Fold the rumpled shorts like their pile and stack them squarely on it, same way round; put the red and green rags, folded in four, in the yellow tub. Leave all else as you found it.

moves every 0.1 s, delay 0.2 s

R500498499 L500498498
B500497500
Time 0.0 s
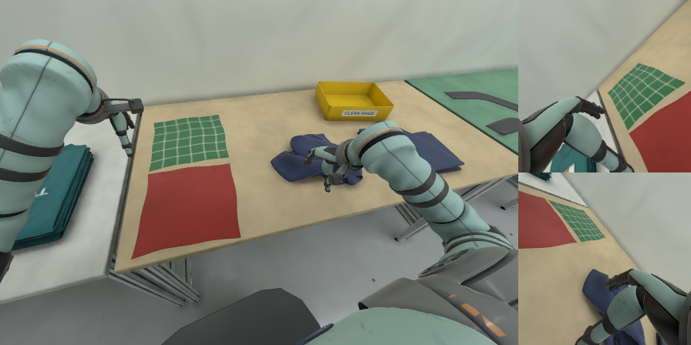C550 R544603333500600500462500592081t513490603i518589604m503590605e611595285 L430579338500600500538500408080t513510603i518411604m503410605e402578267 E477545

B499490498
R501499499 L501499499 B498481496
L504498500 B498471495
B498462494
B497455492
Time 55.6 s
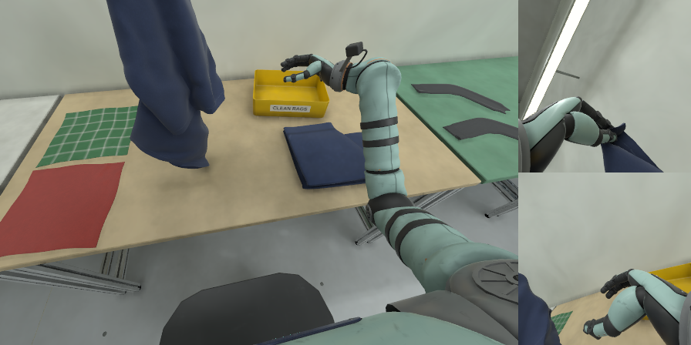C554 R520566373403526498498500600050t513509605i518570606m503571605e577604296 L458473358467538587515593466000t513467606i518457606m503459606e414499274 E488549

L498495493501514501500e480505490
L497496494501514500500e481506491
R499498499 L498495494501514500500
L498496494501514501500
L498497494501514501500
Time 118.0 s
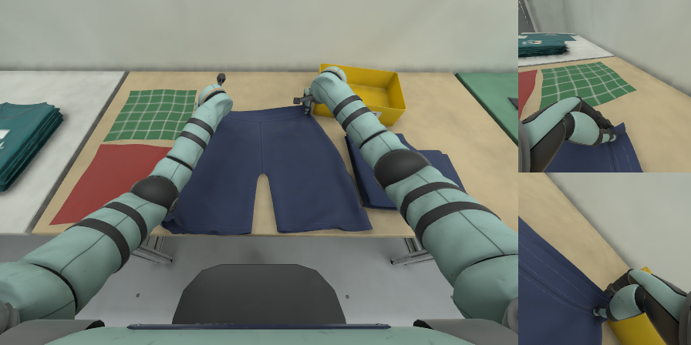C558 R544626395499600505500495600000t513532605i519542605m503539605e571584299 L459624395524571566597479488000t514466605i518457606m503460605e446597291 E500552

hold
hold
hold
hold
hold
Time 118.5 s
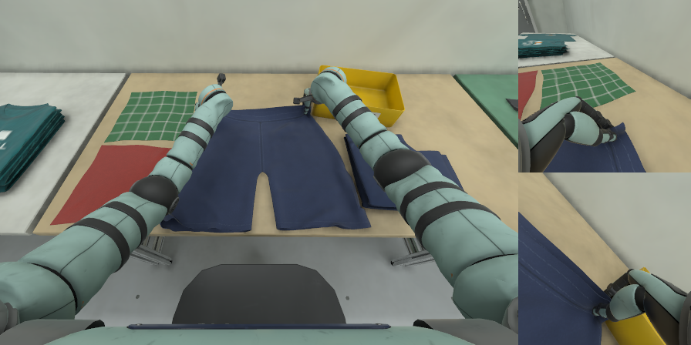C558 R544625397499600505500495600000t513532605i519542605m503539605e571584301 L459624396524571566597479488000t514466605i518457606m503460605e446596294 E500552

hold
hold
R500498498
hold
Ri495476486
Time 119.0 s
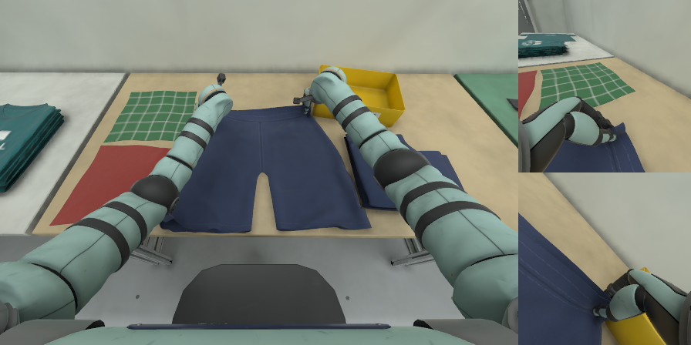C558 R544625396499600505500495600000t513532605i519542605m503539605e571584301 L459624396524571566597479488000t514466605i518457606m503460605e446596294 E500552

R500500499t503526487i497485492m501497497
R501501499t501503497i499505499m500512500
R501502500t500484499i500520500m500521501
R501502500t500479500i500520500m501523501
Rt500480500i499520499m501517500
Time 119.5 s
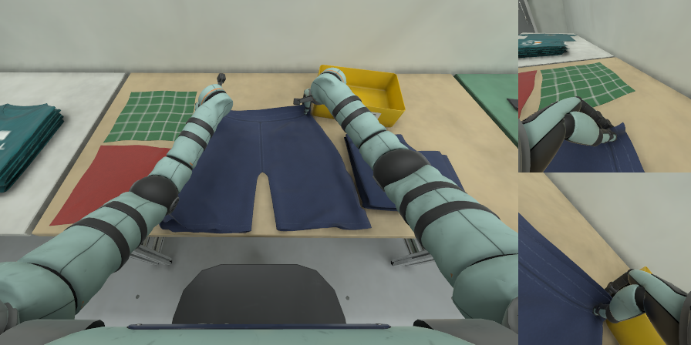C558 R544627397499600505500495600006t513531604i518549605m503550605e570584301 L459624396524571566597479488000t514466605i518457606m503460605e446596294 E500552

R500499499t500491500i499509500m500508500
Ri499503500m500502500
hold
Ri500499500
hold
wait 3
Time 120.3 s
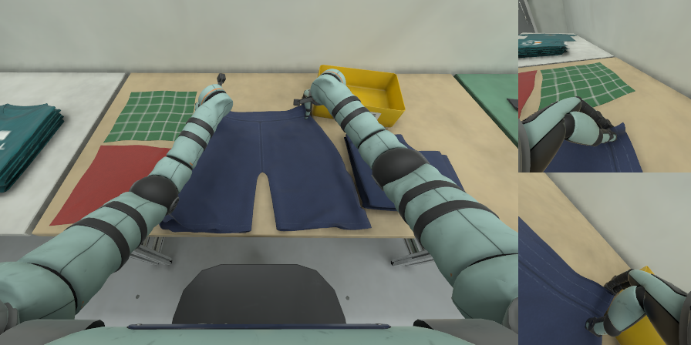C558 R545627397499600505500495600041t513512604i518566605m504566605e570584301 L459624396524571566597479488000t514466605i518457606m503460605e446596294 E500552

R499490499t500495500i500505500m500505500
R498481499501500500500t500493500i500508500m500508500
R498474499502500499500
R497469499502499499500t500496500i500503500
R496470496502495500500
R495474493502491500500
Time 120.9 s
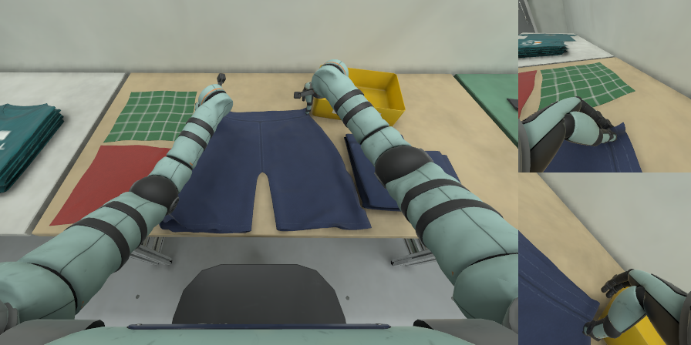C558 R544617398500600508499492600055t513506604i518573605m503573605e571582302 L459624396524571566597479488000t514466605i518457606m503460605e446596294 E500552

R495478486501488500500
R495481478500485500500
R496483471499484500500
R495485465499484500500
R494487461499484500500
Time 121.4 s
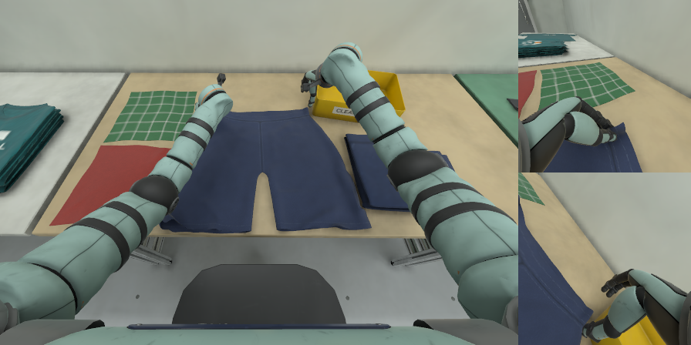C558 R541606389498600509476491597056t513505604i518573605m503574605e580584299 L459624396524571566597479488000t514466605i518457606m503460605e446596294 E500552

R493489459499484501500
R493491459499485501500
R493493460499484500500
R492495462498484499500
R491497464498484499500
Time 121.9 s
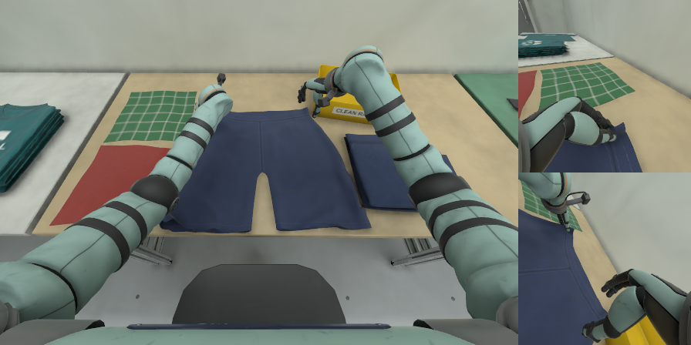C558 R537601367496600509448490585056t513505604i518573605m503574605e591590290 L459624396524571566597479488000t514466605i518457606m503460605e446596294 E500552

R490497465498484499500
R489497465497484499500
R488498464497484499500
R487498463498484499500
R486498463498485499500
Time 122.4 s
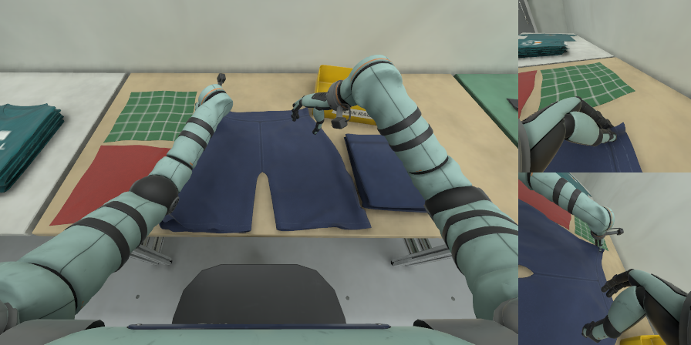C558 R532600348497600505425494566056t513505604i518573605m504574605e597591286 L459624396524571566597479488000t514466605i518457606m503460605e446596294 E500552

R485498462498485498500
R484498462498484498500e501500499
R484498462497484499500e499501500
R484499464497486499500e498501501
R486499468498487499500
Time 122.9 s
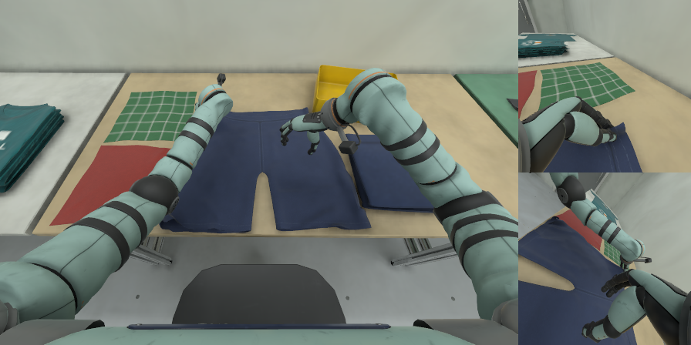C558 R524599327499600502409498541056t513505604i518573605m504574605e600591284 L459624396524571566597479488000t514466605i518457606m503460605e446596294 E500552

R489499475499490499500
R492499482499493499500
R495499491
R498499497
hold
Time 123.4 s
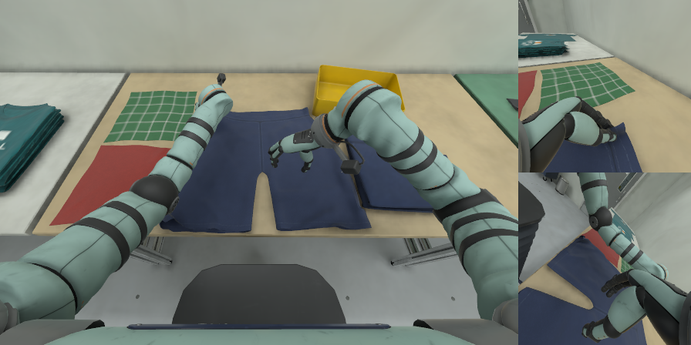C558 R519599316500600501403500526056t513505604i518573605m503574605e599591285 L459624396524571566597479488000t514466605i518457606m503460605e446596294 E500552

hold
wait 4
R499499499 L499498499500502499500
L499498499501504498500
L498498498501507498500
L498498498502510497500
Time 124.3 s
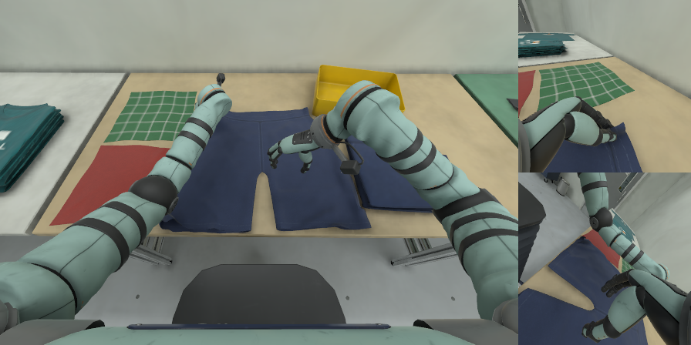C558 R519600316500600501403500526056t513505604i518573605m503574605e599591285 L459624396527570566596478485000t514466605i518457606m503460605e445597294 E500552

L498498499502511496500
L498499500502512495500
L498499500502513495500
L497499499502513495500
L498498499502513495500
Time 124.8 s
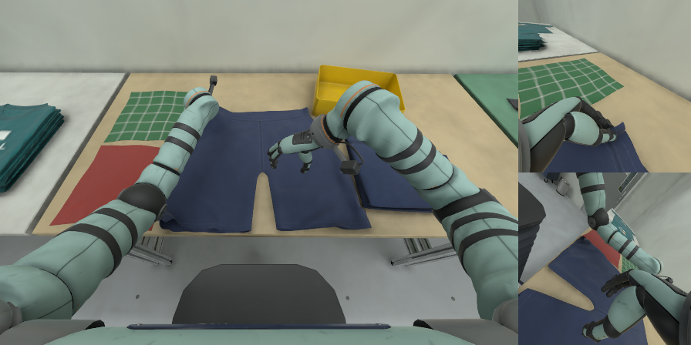C558 R519600316500600501403500526056t513505604i518573605m503574605e599591285 L459624396545566560589472464000t514466605i518457606m503460605e437600291 E500552

L498499499502513495500
L498498500502512495500
L498498500502510496500
L499499499502508497500
L499499499501505498500i496525486
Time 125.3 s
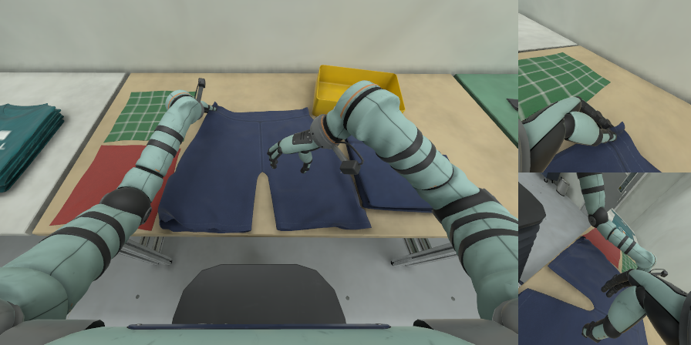C558 R519600316500600501403500526056t513505604i518573605m503574605e599591285 L459624396563559550576466444000t514466605i518456606m503460605e429601289 E500552

L499498499500503499500
hold
hold
hold
L501499498 B500501500
L503499498 B500503500
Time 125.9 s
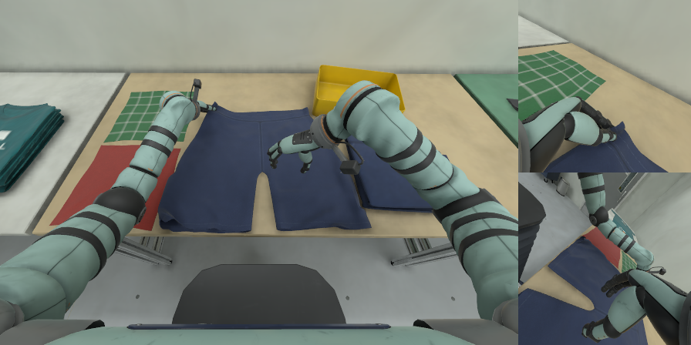C558 R519600316500600501403500526056t513505604i518573605m503574605e599591285 L459624396567558547572465440000t514466605i519457606m503460605e428601289 E500552

L505498499 B500504500
L506498499e501497503 B500506500
L507499499 B500508500
L508498499 B500509500
L510498499 B500511500
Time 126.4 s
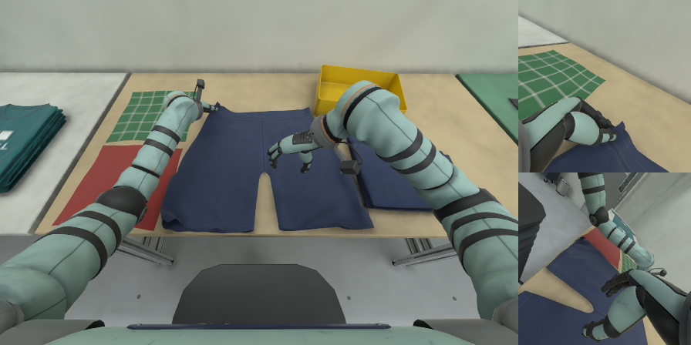C558 R519600316500600500403500526056t513505604i518573605m503574605e599591285 L461624396567558547572466440000t514466605i519457606m503460605e428600290 E500552

L511498499 B500513500
L512498499 B500513500
L514498499 B500514500
L515498499 B500515500
L514498498 B500515500
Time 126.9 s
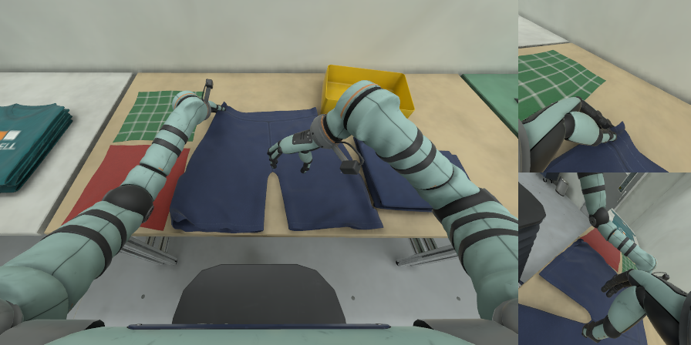C558 R519599316500600501403500526056t513505604i518573605m503574605e599591285 L469624396567558547572466440000t514466605i519457606m503460605e433600291 E500552

L514498498 B500516500
L515498499 B500516500
L515498499 B500516500
L515498499 B500515500
L515498499 B500515500
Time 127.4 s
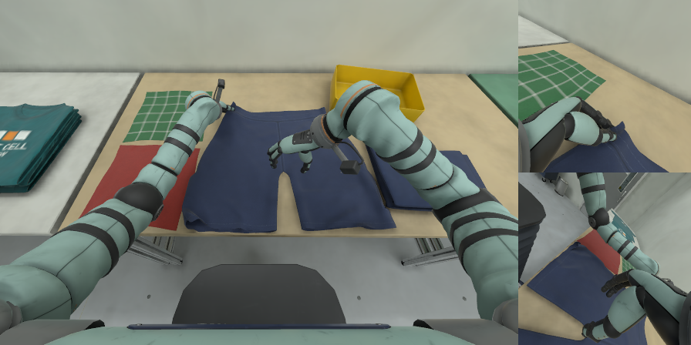C558 R519599316500600501403500526056t513505604i518573605m503574605e599591285 L477624396567558547572465440000t514466605i519457606m503460605e438600292 E500552

L514498499 B500514500
L512498499 B500513500
L512498498 B500512500
L510498498 B500511500
L508498499 B500509500
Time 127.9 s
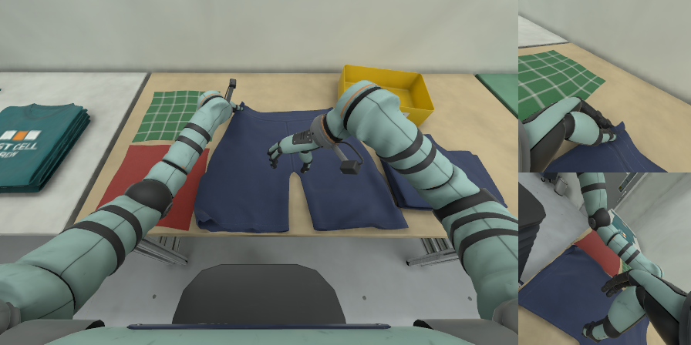C558 R519599316500600501403500526056t513505604i518573605m503574605e599591285 L485624396567558547572465440000t514466605i519457606m503460605e443598292 E500552

L507498499 B500508500
L506498499 B500506500
L504498499 B500504500
B500503500
L501498498
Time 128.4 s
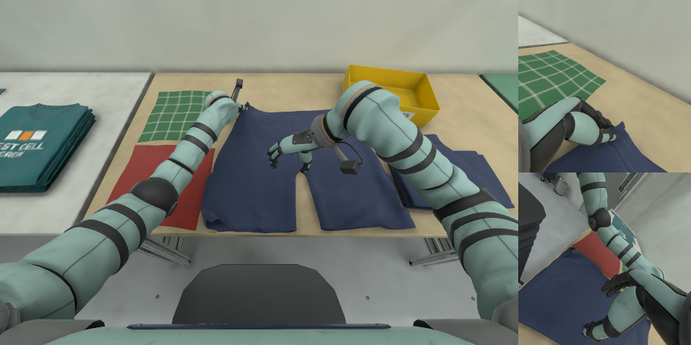C558 R519599316500600501403500526056t513505604i518573605m503574605e599591285 L489624396567558547572465440000t514466605i519457606m503460605e446598293 E500552

hold
hold
hold
Le493495505
L499497499e484489509
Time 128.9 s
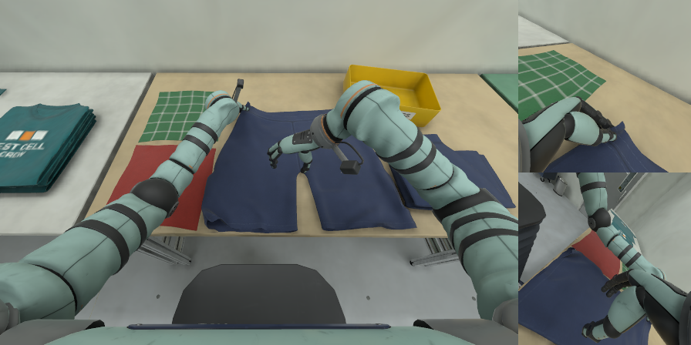C558 R519599316500600501403500526056t513505604i518573605m503574605e599591285 L489624396567558547572465440000t514466605i519457606m503460605e446598293 E500552

Le480484512
Le480481513
Le482479513
Le484476513
Le487474513
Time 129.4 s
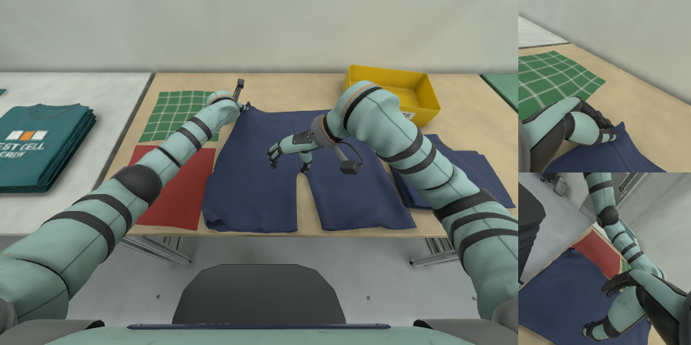C558 R519599316500600501403500526056t513505604i518573605m503574605e599591285 L489623396567557547572466440000t514466605i519457606m503460605e436590298 E500552

L499498498e491473513
Le494473512
Le498479510
L499498499
hold
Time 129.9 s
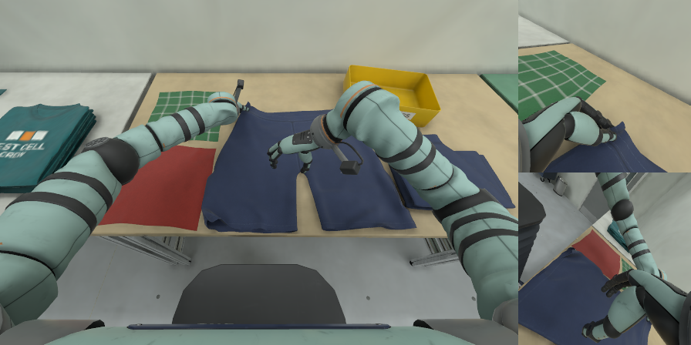C558 R519600316500600500403500526056t513505604i518573605m503574605e599591285 L489624396567557547572466440000t514466605i519457606m503460605e430577304 E500552

hold
hold
hold
R492500495500499500500t500499500i500501500m500501500
R482502491500498500500
R473505487500496500500
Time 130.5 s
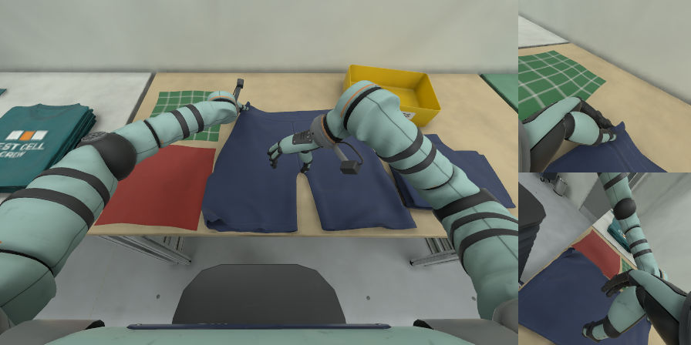C558 R517600315500600500403500526056t513505604i518574605m503574605e598591285 L489623396567558547572465440000t514466605i519457606m503460605e430576305 E500552

R466507483500495500500e473510508
R461508481500494500500e468513508
R459510480500493500500e466512507
R461511481500493501500e467512504
R463511483500493501500e468511501
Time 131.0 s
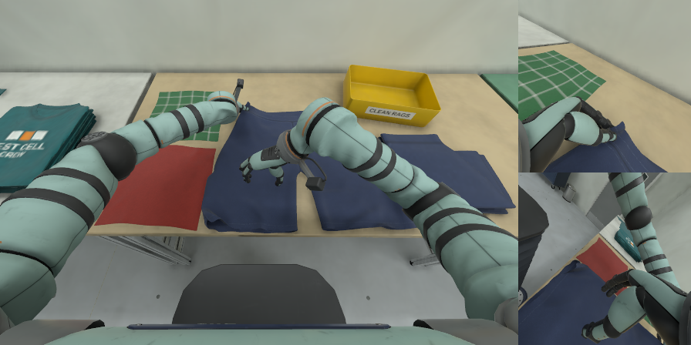C558 R499605306501600500401501516058t513504605i518574605m503574605e583596290 L489624396567558547572465440000t514466605i519457606m503460605e430576305 E500552

R466512485500493500500e470511499
R469513487500494501500
R471513489500495501500
R472514490
R473515491501498501500
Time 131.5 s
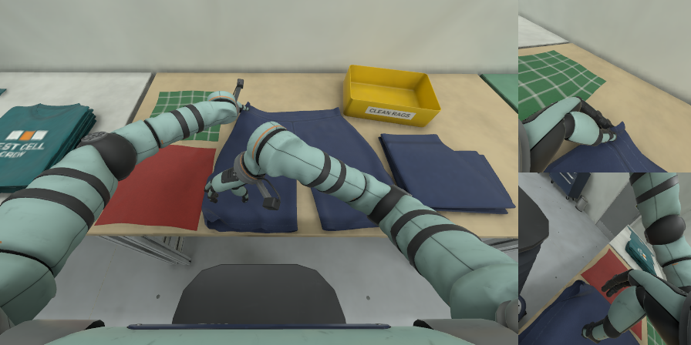C558 R480613299500600500400500504058t513504605i518574605m503574605e567601290 L489624396567558547572465440000t514466605i519457606m503460605e430576305 E500552

R476515492501498501500e486499501
R484514494500498500500e496493507
R492514497e501494506
R497513499e503500500
R501512500
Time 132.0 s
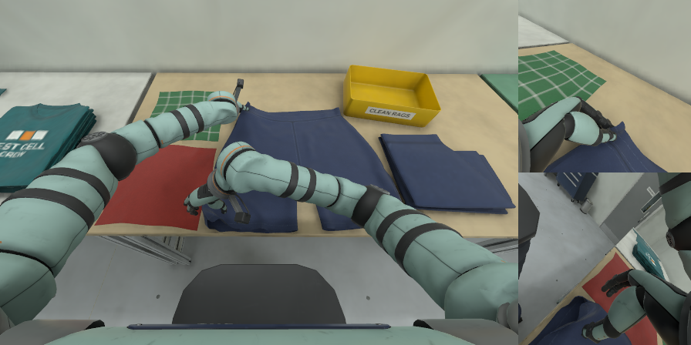C558 R469622296501600500400501500058t513504605i518574605m503574605e561600291 L489624396567558547572465440000t514466605i519457606m503460605e431576305 E500552

R501511499
R500510499
R500509499
R501508499
R501506499
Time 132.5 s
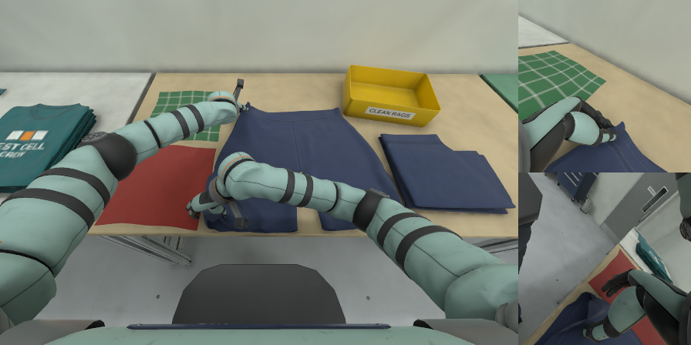C558 R469628296500600500400500500058t513504605i518574605m503574605e561603288 L489624396567558547572465440000t514466605i519457606m503460605e431576305 E500552

R501503499
R500501499
hold
hold
hold
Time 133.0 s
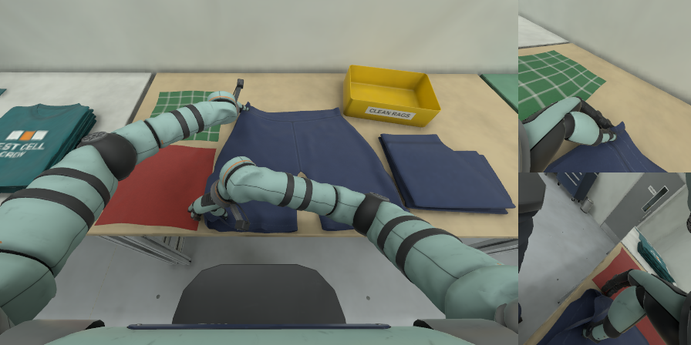C558 R469631296500600500400500500058t513504605i518574605m503574605e562604287 L489624396567558547572465440000t514466605i519457606m503460605e431576305 E500552

R501498499t500505500i500496500m500495500
hold
Rt500505500i500496500m500495500
Rt500504500i500495500m500495500
Rt500504500i500495500m500495500
Rt500504500i500495500m500495500
Rt500504500i500495500m500495500
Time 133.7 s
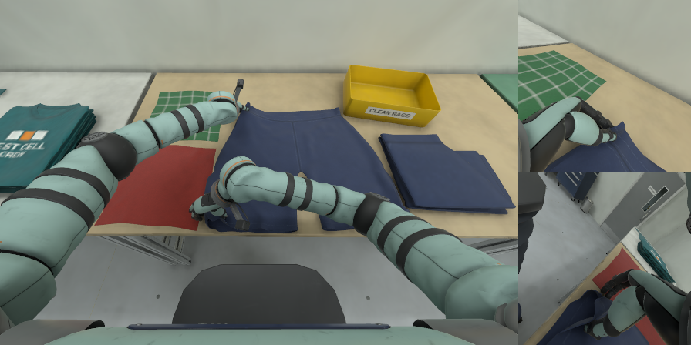C558 R469631296500600500400500500045t513510605i518568605m504568605e562604287 L489624396567558547572465440000t514466605i519457606m503460605e431576305 E500552

Rt500504500i500495500m500495500
Rt500504500i500495500m500495500
Rt500504500i500494500m500495500
Rt500504500i500494500m500495500
Rt500505500i500494500m500494500
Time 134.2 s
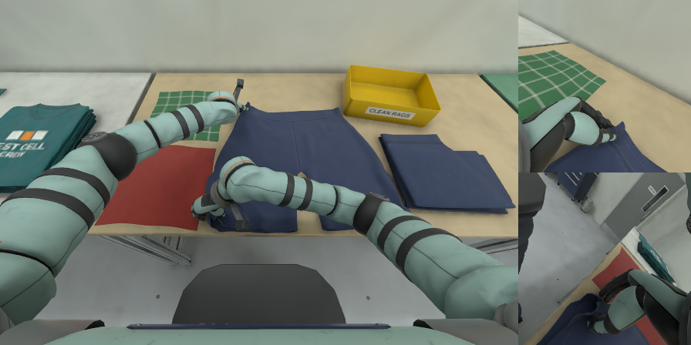C558 R469631296500600500400500500032t513516605i518560605m504560605e562604287 L489624396567558547572465440000t514466605i519457606m503460605e431576305 E500552

Rt500505500i500494500m500494500
Rt500505500i500494500m500494500
Rt500505500i500494500m500494500
Rt500505500i500494500m500494500
Rt500505500i500494500m500494500
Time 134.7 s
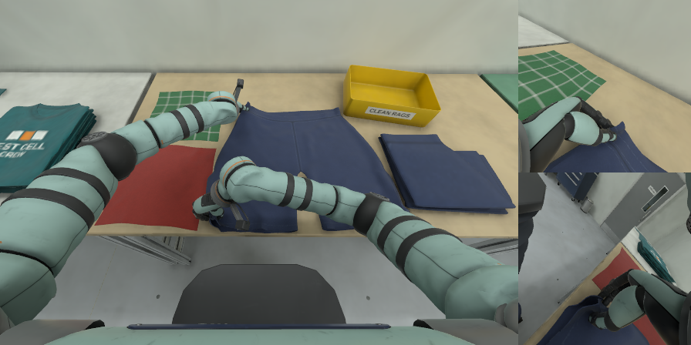C558 R469631296500600500400500500017t513522605i518551606m504552606e562604287 L489624396567558547572465440000t514466605i519457606m503460605e431576305 E500552

Rt500506500i500493500m500493500
Rt500506500i500493499m500493499
Rt500506500i500493498m500493499
Rt500507499m500494499
Rt500506499i500498499m500497499
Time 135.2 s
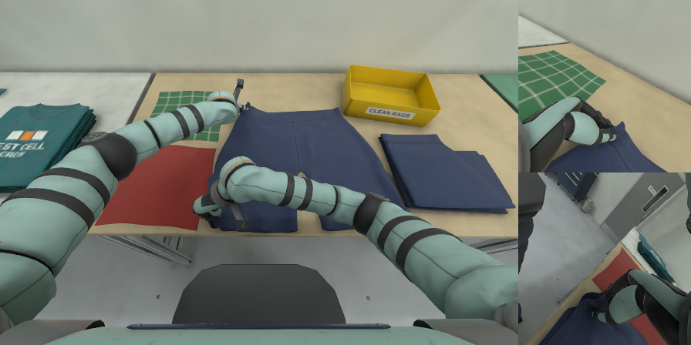C558 R469631296500600500400500500002t513529605i518542605m503543606e562604287 L489624396567558547572465440000t514466605i519457606m503460605e431576305 E500552

Rt501517494i498490495m501494496
Rt503529487i497482491m501490494
Rt505537480i497477487m501486492
hold
R501499500
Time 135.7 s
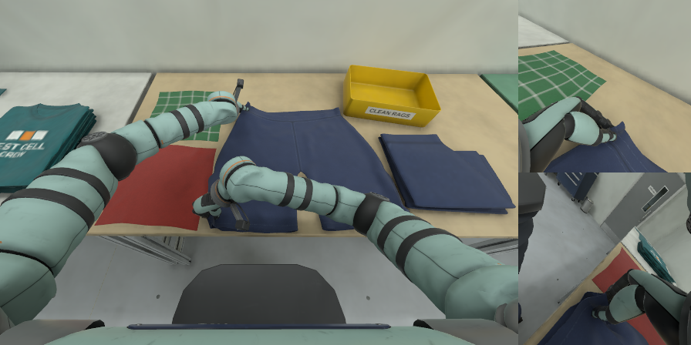C558 R469631296500600500400500500000t513530605i517540605m504542606e562604287 L489624396567558547572465440000t514466605i519457606m503460605e431576305 E500552

hold
R501499500
hold
R500499500
hold
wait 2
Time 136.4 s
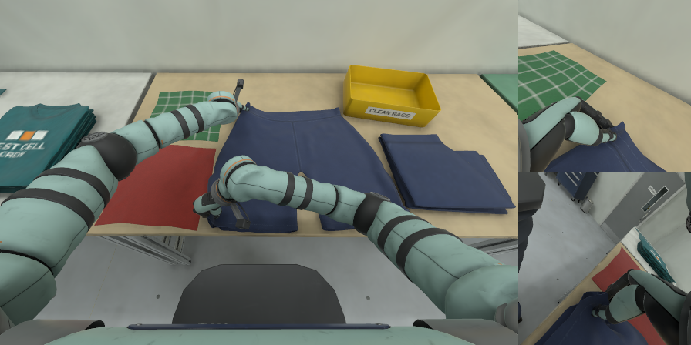C558 R469631297500600500400500500000t513530605i518540605m504542607e562604287 L489624396567558547572465440000t514466605i519457606m503460605e431576305 E500552

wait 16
R501495499
R502491499
R503487499
R504483499
R504482499
R503482499
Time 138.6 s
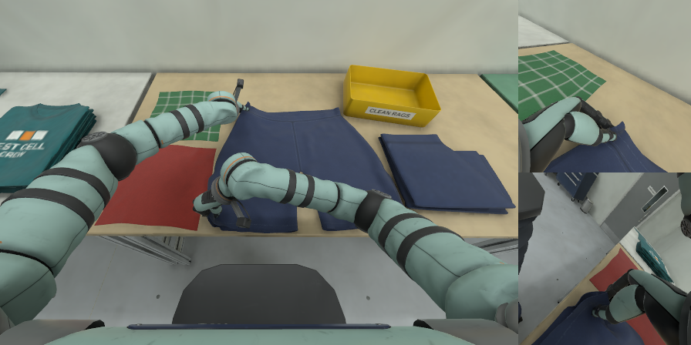C558 R470627297500600500400500500000t513530605i518540605m504542607e563602290 L489624396567558547572465440000t514466605i519457606m503460605e431576305 E500552

R503485499
R502489499
R501494499
hold
hold
